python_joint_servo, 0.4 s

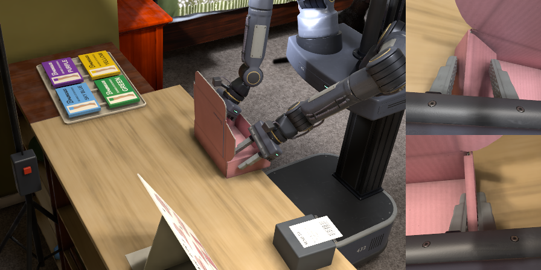R joints -25 71 -13 102 41 -32 -22, 555 -68 739, 65 -6 -76, -8 -100 1, 9. L joints 30 65 26 108 3 -32 -35, 571 146 769, 71 -28 -65, -7 -94 33, 42. Torso joints 513. Base. Camera 1367 1221 1870, -42 -68 -61, -87 50 4
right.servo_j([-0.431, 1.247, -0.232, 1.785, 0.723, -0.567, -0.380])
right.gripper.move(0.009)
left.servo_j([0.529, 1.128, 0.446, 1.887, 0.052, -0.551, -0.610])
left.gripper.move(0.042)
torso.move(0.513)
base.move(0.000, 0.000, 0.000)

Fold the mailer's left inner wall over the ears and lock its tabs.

right.servo_j([-0.416, 1.258, -0.218, 1.790, 0.679, -0.606, -0.357])
right.gripper.move(0.000)
left.servo_j([0.196, 1.113, 0.190, 1.851, 0.387, -0.639, -0.776])
left.gripper.move(0.040)
